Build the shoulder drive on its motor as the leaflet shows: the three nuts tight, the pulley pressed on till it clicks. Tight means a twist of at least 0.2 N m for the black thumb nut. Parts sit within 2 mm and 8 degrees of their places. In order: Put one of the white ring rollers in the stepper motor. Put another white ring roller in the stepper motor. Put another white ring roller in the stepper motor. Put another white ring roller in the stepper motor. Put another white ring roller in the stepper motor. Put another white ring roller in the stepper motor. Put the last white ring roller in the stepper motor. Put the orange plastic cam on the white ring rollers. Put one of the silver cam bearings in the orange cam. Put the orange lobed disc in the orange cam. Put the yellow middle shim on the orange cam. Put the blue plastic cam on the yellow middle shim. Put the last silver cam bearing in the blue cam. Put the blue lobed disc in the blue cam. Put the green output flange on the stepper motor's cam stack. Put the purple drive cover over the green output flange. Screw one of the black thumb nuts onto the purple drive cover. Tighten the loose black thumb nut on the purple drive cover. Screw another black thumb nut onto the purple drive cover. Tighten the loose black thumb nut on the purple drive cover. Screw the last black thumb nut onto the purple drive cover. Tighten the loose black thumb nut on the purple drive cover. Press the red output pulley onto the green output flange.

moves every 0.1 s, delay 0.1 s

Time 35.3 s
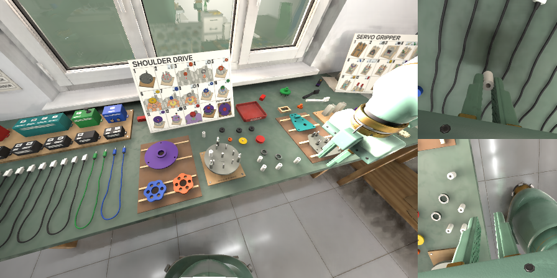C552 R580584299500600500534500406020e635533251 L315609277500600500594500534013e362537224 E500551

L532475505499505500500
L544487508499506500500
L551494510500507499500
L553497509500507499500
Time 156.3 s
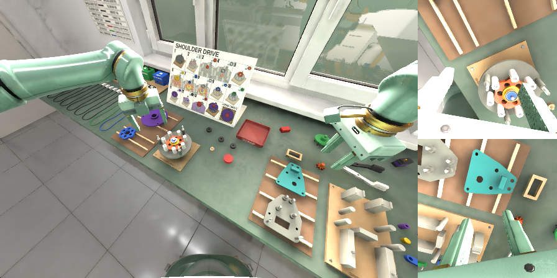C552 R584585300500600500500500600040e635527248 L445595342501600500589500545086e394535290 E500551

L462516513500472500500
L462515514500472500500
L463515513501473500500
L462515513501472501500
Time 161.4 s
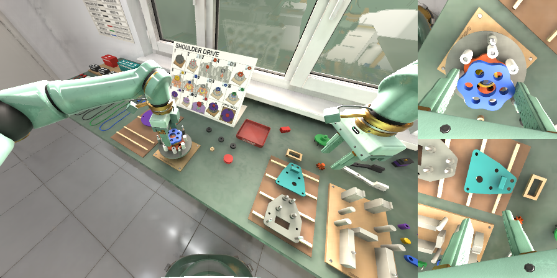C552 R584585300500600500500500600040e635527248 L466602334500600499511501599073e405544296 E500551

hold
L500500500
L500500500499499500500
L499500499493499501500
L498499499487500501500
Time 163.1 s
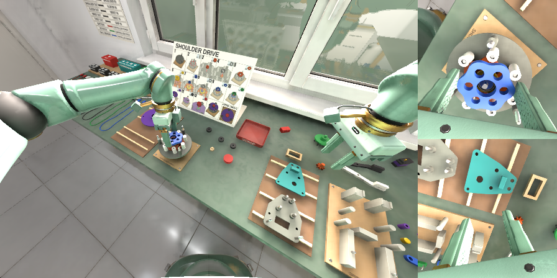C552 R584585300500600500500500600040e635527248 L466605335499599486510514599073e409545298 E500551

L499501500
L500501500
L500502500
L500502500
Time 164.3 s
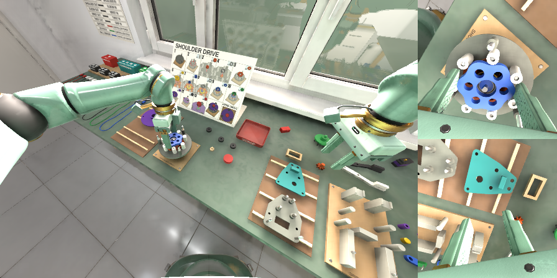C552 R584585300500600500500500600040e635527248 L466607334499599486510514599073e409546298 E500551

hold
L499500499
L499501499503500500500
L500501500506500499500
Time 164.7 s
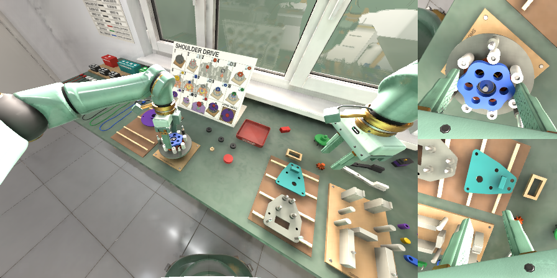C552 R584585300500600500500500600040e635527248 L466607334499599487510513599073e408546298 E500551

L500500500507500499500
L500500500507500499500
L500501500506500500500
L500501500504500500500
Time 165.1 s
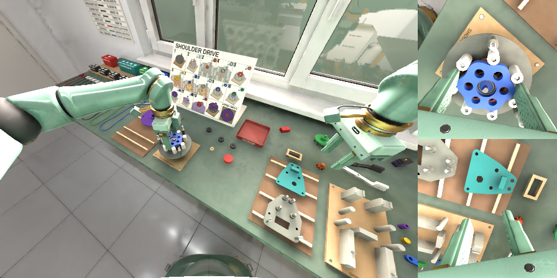C552 R584585300500600500500500600040e635527248 L466607334500600497510503599073e405547296 E500551

hold
hold
L500500499
L500501499
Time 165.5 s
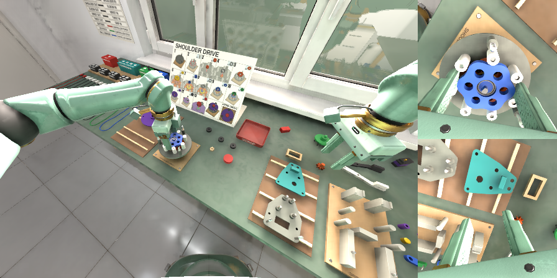C552 R584585300500600500500500600040e635527248 L466608334500600500510500599073e405547296 E500551

hold
L499501499500500500514
L500501499500500500504
L500500500
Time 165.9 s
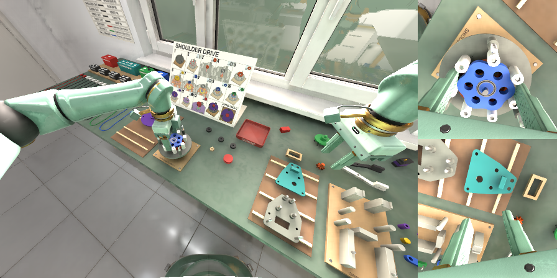C552 R584585300500600500500500600040e635527248 L466609334500600500510500599076e405547296 E500551

hold
hold
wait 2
R504503506500500498540 L500491499
R510507515500500496500 L499481498
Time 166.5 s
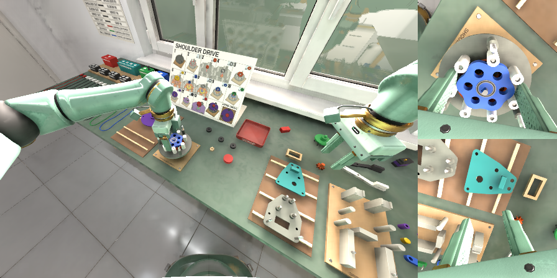C552 R585585300500600500500500600040e635527248 L466608334500600500510500599077e405547296 E500551

R518512526500500493500 L492471492
R525517535501500490500 L482465484
R527519540501500489500 L471472475
R528519541501500488500 L463483467
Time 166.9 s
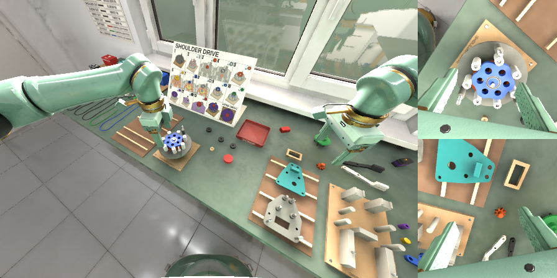C552 R595592315514599499501501600080e631524259 L459594328500600500510500599077e396540291 E500551

R529519543501500488500 L459487464
R529519542501499488500 L459488464e462490463
R529520542501499488500 L459488463
R527519540501500488500 L461488464499500500500
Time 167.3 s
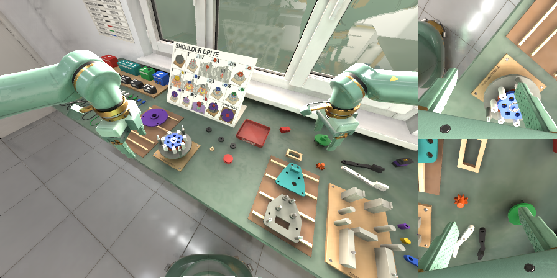C552 R607600331529596499500501600080e625524270 L443590314500600501510499599077e382537279 E500551

R523518534501500490500 L465490468
R518517527502499493500 L471492474
R510515515502499496500 L480494482
R504511505501500498500 L488496488
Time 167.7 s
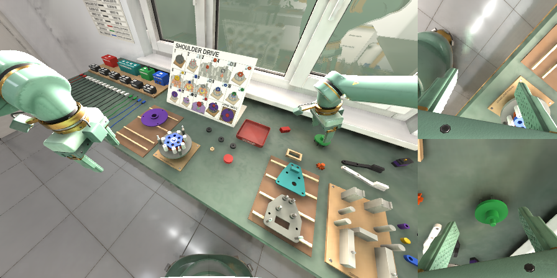C552 R616609345541591499500500600080e615529282 L429586302500600501510499599077e370535262 E500551

R501506501
L498499498
hold
hold
hold
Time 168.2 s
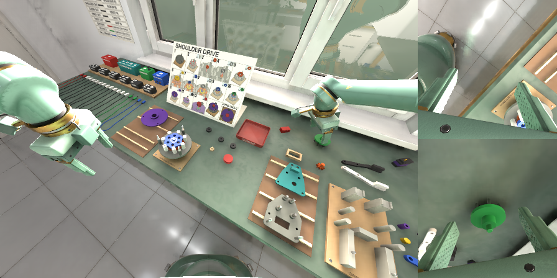C552 R616611345542591500500500600080e614531283 L427585300500600500510500599077e368535257 E500551

hold
R503500499500500503460
R506501499500500507460
R510502499500500514460
R514503499500500519500
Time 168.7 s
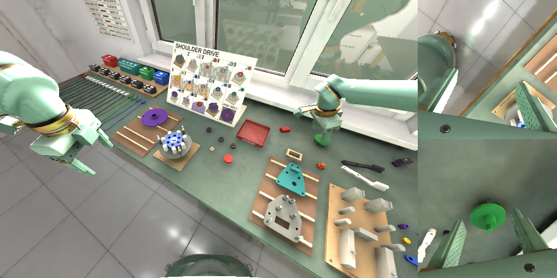C552 R618611345535594500500500600036e617532280 L427585300500600500510500599077e368535257 E500551

R515503499500500521500
R514503499501500519500
R511507499501500514500
R507511499500500510500
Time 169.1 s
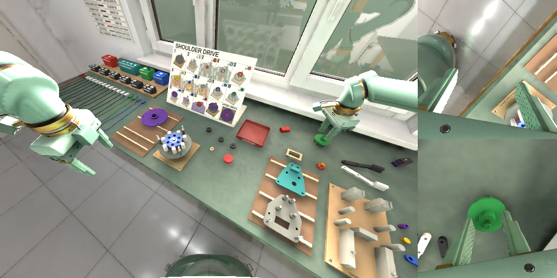C552 R624613345509600500501500600036e621536276 L427585300500600500510500599077e368535257 E500551

R503510499
R501507499
R500504500
R500503500500500500480
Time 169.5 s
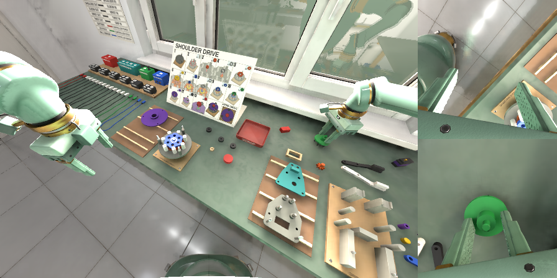C552 R626617345500600500501500600036e621539276 L427585300500600500510500599077e368535257 E500551

hold
hold
hold
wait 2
R500491499500500500490
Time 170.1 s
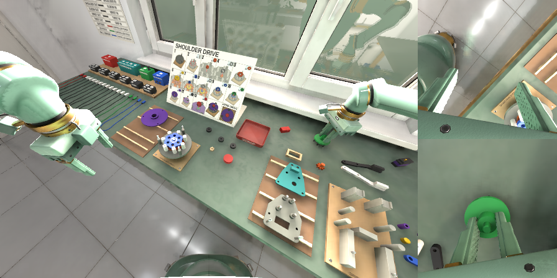C552 R626618345500600500500500600023e621540277 L427585300500600500510500599077e368535257 E500551

R500481499
R498467498
R492459496
R477465490
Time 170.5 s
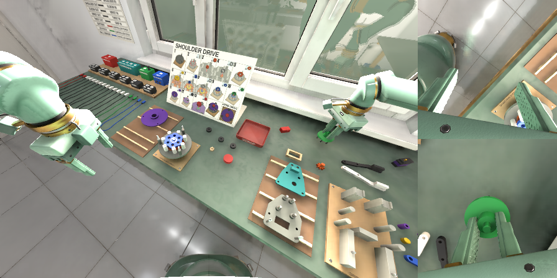C552 R625608344501600500500500600023e623533274 L427585300500600500510500599077e368535257 E500551

R462478483
R455486480
R452490479
R451491479
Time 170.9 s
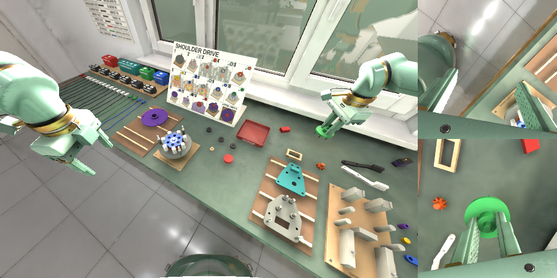C552 R608598338501600501500499600023e626529269 L427585300500600500510500599077e368535257 E500551

R451491479
R451491479
R451491479
R450491478
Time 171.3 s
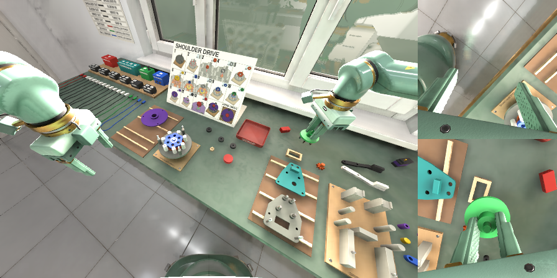C552 R587595329501600500501500600023e625527270 L427585300500600500510500599077e368535257 E500551

R451491479
R451491479
R453492480
R459493482
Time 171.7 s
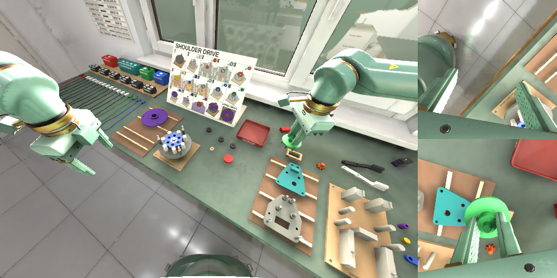C552 R565591320500600500501500600023e620525276 L427585300500600500510500599077e368535257 E500551

R467494486
R477496490500500500500e488495511
R486498494e493494506
R493498496e496497503
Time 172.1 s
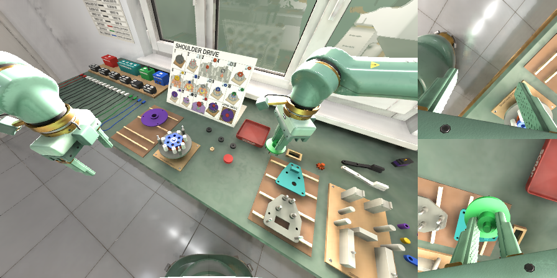C552 R553589315500600500501500600023e615523281 L427585300500600500510500599077e368535257 E500551

R498499498
hold
hold
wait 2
B500501499
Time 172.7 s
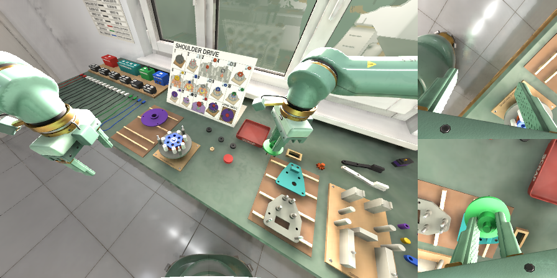C552 R552589314500600500501500600023e615523281 L427585300500600500510500599077e368535257 E500551

B501506497
B502513494
B502519491
B503525488
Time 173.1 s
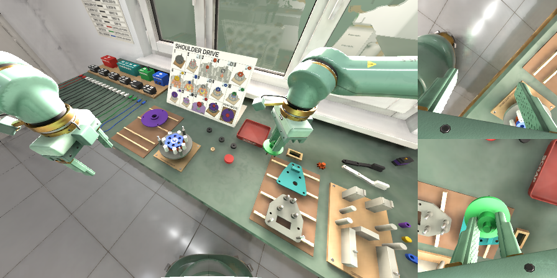C552 R552589314500600500501500600023e614523281 L427585300500600500510500599077e367535258 E500551

B504532484
B505538481
B506543480
B507549477
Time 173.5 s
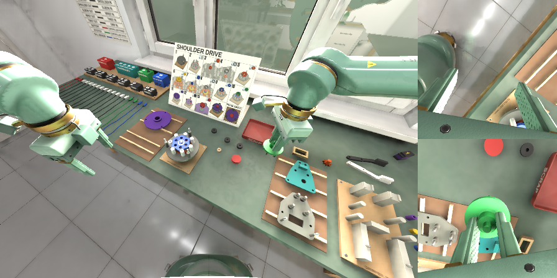C552 R552589314500600500501500600023e613523280 L427585300500600500510500599077e366535259 E500551

R499499500 B507553474
B508558472
B509561471
L500500500 B509564469
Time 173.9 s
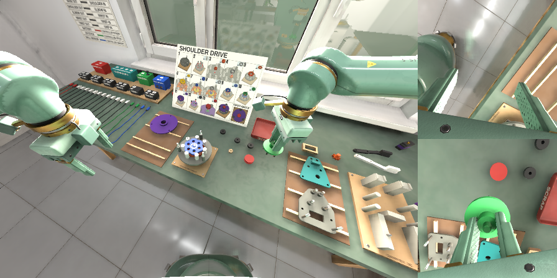C552 R552588315500600500501500600023e615523281 L427585300500600500510500599077e368535258 E500551

B509566468
B510567468
B510569467
B510568467
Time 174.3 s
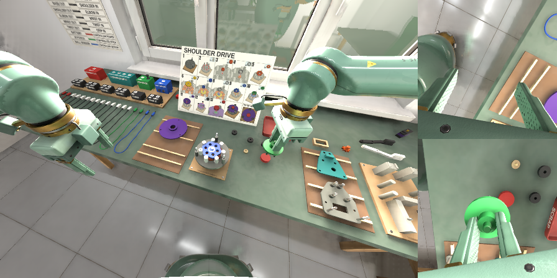C552 R552588315500600500501500600023e612523280 L427585300500600500510500599077e365535260 E500551

B510568467
B509566468
B509565469
B509563469
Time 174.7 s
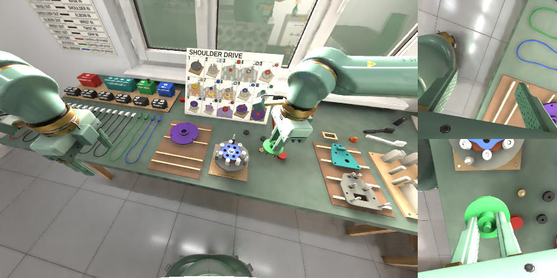C552 R552589315500600500501500600023e612523280 L427585300500600500510500599077e365535260 E500551

B509559471
B508556473
B507552475
B506546478
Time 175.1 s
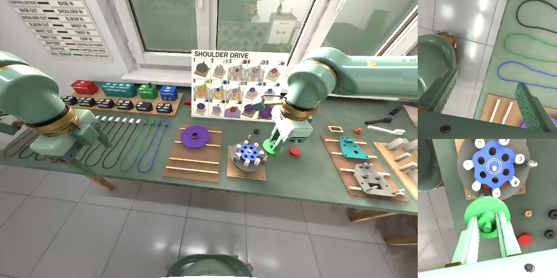C552 R552588314500600500501500600023e613523280 L427585300500600500510500599077e367535259 E500551

B506542480
B505536483
B504530486
B503524489
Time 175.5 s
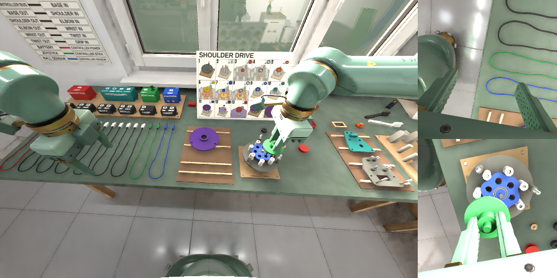C552 R552588314500600500501500600023e615523281 L427585300500600500510500599077e369535257 E500551

B502517491
B501510495
hold
hold
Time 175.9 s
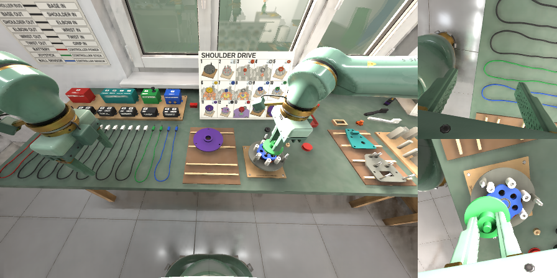C552 R552588315500600500501500600023e615523281 L427585300500600500510500599077e369535257 E500551

R501500500
R501502502500497500500
R502505505500493500500
R505510509500488500500
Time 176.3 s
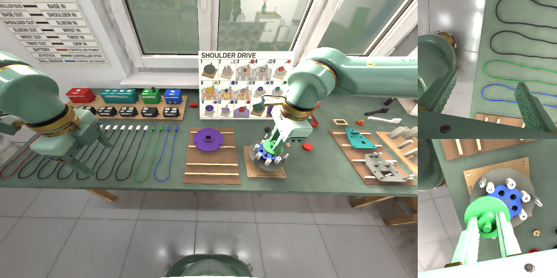C552 R552589315500600500497500600023e615523281 L427585300500600500510500599077e368535258 E500551

R507514512500485500500
R506514512500485500500
R505511510500487500500
R503507507500491501500
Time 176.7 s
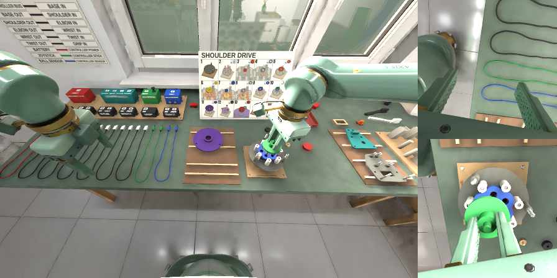C552 R555595320500600500476500597023e614526283 L427585300500600500510500599077e368535257 E500551

R502504504500495501500
R501501501501498500500
hold
hold
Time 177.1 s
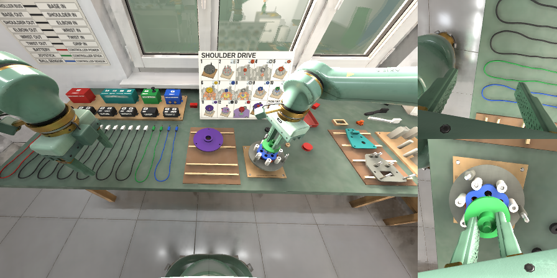C552 R555597322500600500469500595023e614526283 L427585300500600500510500599077e368535257 E500551

hold
R500504500
R499508499
R499508499
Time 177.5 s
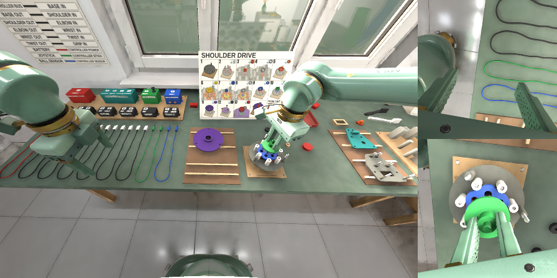C552 R555598322500600500469500595023e614527283 L427585300500600500510500599077e368535258 E500551

R500505499500499500500
hold
R500501499
hold
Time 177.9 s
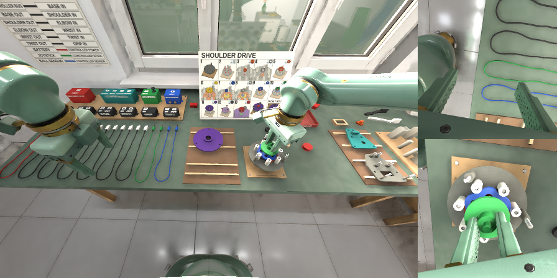C552 R555600322500600500469500595023e614528283 L427585300500600500510500599077e368535258 E500551

hold
R501501500
R503503500
R502504500
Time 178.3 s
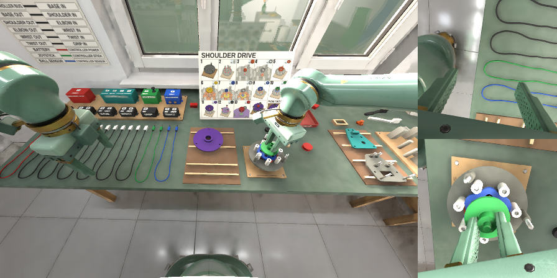C552 R555601322500600500469500595023e614528283 L427585300500600500510500599077e368535258 E500551

R501504499
R500504499
R500503499
R500502500
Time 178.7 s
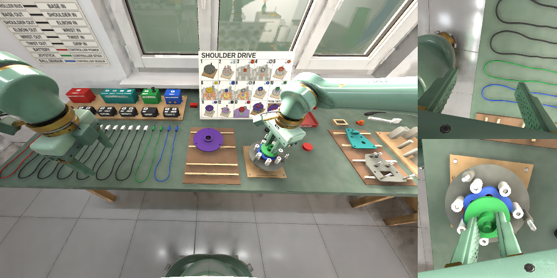C552 R556603322500600500469500595023e614529283 L427585300500600500510500599077e368535258 E500551

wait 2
R500499499
hold
R500500500
R500501500500500500514
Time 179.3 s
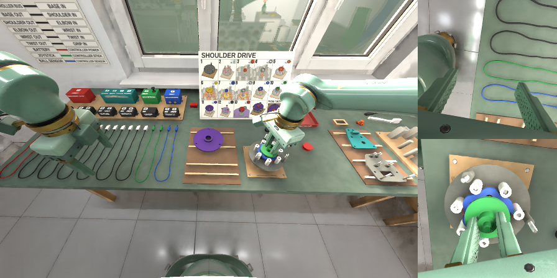C552 R556604322500600500469500595023e614530283 L427585300500600500510500599077e368535258 E500551

R500501499500500500507
hold
hold
hold
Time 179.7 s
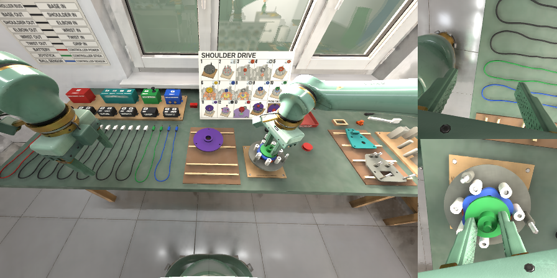C552 R556604322500600500469500595030e614530283 L427585300500600500510500599077e368535258 E500551

hold
R499492500
R497483501
R486478506
R473480512500500500522
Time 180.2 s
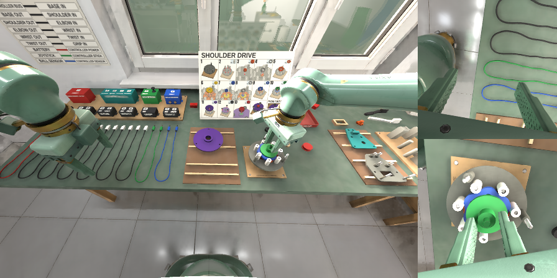C552 R555599322500600500469500595030e614528283 L427585300500600500510500599077e368535258 E500551

R462494517
R456508520
R455515520
R454516520
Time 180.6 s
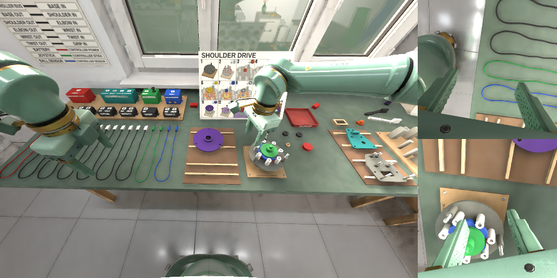C552 R535599331500600499469501595052e596528296 L427585300500600500510500599077e368535258 E500551

R454516520
R454516521
R455516520
R457516519
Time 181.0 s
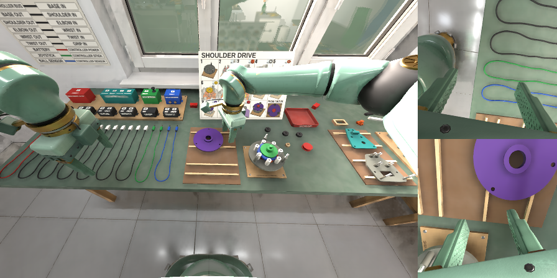C552 R515607341500600499469501595052e574534303 L427585300500600500510500599077e368535258 E500551

R463513517
R470510514
R480507509
R488505506
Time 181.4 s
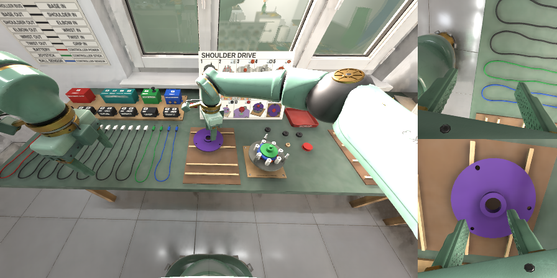C552 R502611346500600499469501595052e560539304 L427585300500600500510500599077e368535258 E500551

R495502503
hold
hold
hold
hold
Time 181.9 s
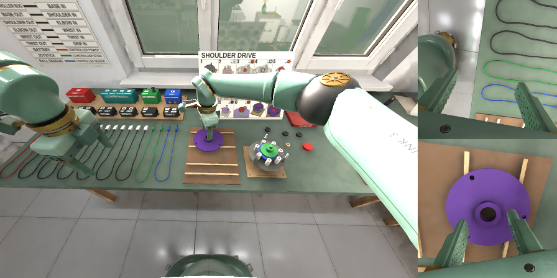C552 R500612348500600500469500595052e555540304 L427585300500600500510500599077e368535258 E500551

hold
R501500500
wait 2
R500499500
hold
R500500500
R501504500
R501509499
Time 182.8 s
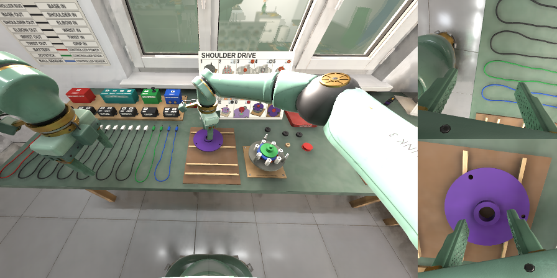C552 R500612348500600500469500595052e555540304 L427585300500600500510500599077e368535258 E500551

R501513499
R501515500
R501512500
R501506500
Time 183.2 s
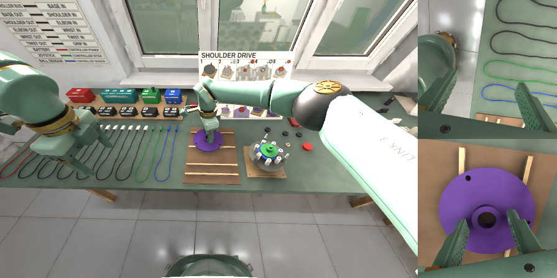C552 R501619348500600500469500595052e555544304 L427585300500600500510500599077e368535257 E500551

R500503499
R500502499
hold
hold
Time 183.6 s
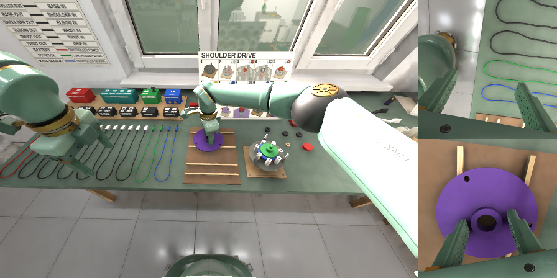C552 R501620348500600500469500595052e555545304 L427585300500600500510500599077e368535257 E500551

R500500499500500500480
hold
hold
R500499500
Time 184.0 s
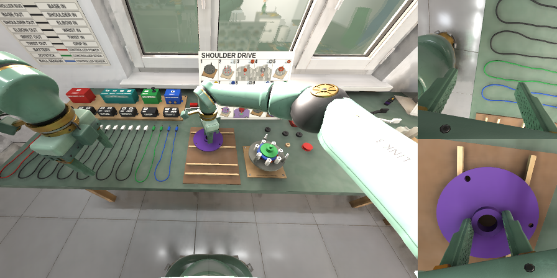C552 R501620348500600500469500595039e555545304 L427585300500600500510500599077e368535257 E500551

hold
hold
R500499499500500500490
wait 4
R501491500
R504481498
R515472492
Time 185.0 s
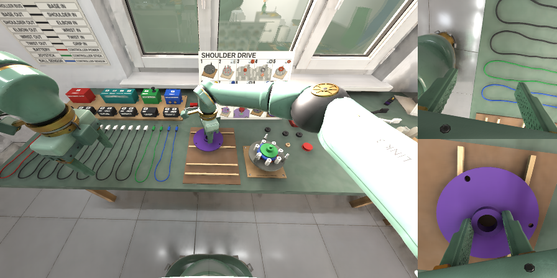C552 R501619348500600500469500595039e555544304 L427585300500600500510500599077e368535257 E500551

R527467486
R538471482
R545477478
R547480477
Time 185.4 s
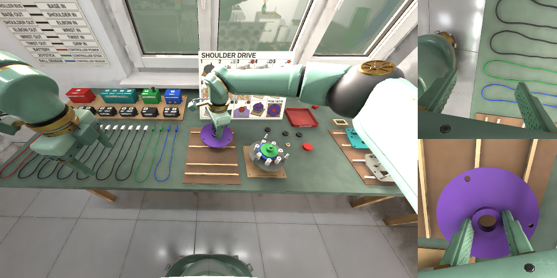C552 R514605342499600501469499595039e576532303 L427585300500600500510500599077e368535257 E500551

R548479476
R547479476499499499500
R547480477
R547481477
